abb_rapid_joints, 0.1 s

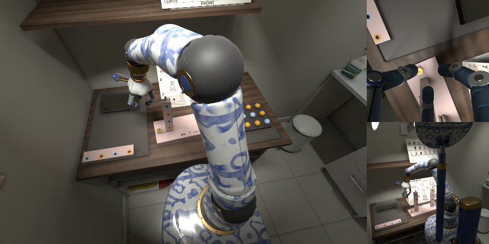R joints -26 21 0 97 6 51 70, 503 240 238, 13 16 -98, 67 -74 -3, 34, tips 0 -25 146, 22 12 146, -21 13 147. Torso joints 582. Base. Head -10 55. Camera 11 139 755, 56 -10 -82, -17 -99 0
MoveAbsJ [-25.9,20.8,0.1,97.3,6.4,51.1,70.1], vmax, fine, tool0;
g_MoveTo 33.8;
Set_thumb [0.0,-24.6,146.2];
Set_index [21.9,12.4,146.5];
Set_middle [-21.4,12.6,146.8];
Set_torso [582.1];
Set_base [0.0,0.0,0.0];
Set_head [-9.8,55.2];

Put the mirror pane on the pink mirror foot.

MoveAbsJ [-18.4,20.0,4.5,98.4,12.0,48.3,50.0], vmax, fine, tool0;
g_MoveTo 33.5;
Set_thumb [0.0,-24.7,146.1];
Set_index [21.1,11.7,146.3];
Set_middle [-20.9,12.4,146.7];
Set_base [0.1,0.1,0.0];
Set_head [-9.7,55.2];
